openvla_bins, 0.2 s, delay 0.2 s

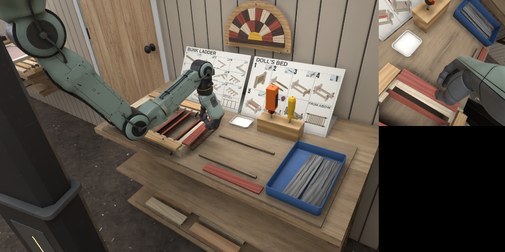R 75 -20 1280, -32 55 77, 73 66 -17, 18, tips 20 36 148, 30 73 149, 8 73 149, -13 48 79. Camera 1642, -12 -82 -56

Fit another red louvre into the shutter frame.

130 132 130 143 116 143 35 129 129 129 128 130 128 128 130 129 128 129 128
